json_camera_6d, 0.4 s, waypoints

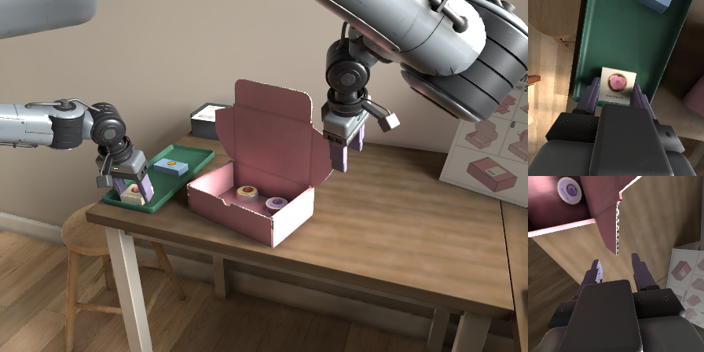R 163 -43 906, 13 66 74, 57 -66 49, 54. L -301 40 1078, 9 69 72, 96 12 -24, 55. Base. Camera 1289, -1 -88 -48
{"right": {"position": [0.163, -0.043, 0.906], "rotation": [-0.813, -0.356, 0.460, 0.567, -0.662, 0.490], "gripper": 0.054}, "left": {"position": [-0.301, 0.040, 1.078], "rotation": [0.254, -0.713, 0.654, 0.963, 0.120, -0.243], "gripper": 0.055}, "base": [0.000, 0.000, 0.000]}

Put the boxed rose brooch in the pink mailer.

{"right": {"position": [0.163, -0.043, 0.906], "rotation": [-0.813, -0.356, 0.460, 0.567, -0.662, 0.490], "gripper": 0.054}, "left": {"position": [-0.299, 0.029, 1.072], "rotation": [0.253, -0.712, 0.655, 0.963, 0.120, -0.241], "gripper": 0.044}, "base": [0.000, 0.000, 0.000]}
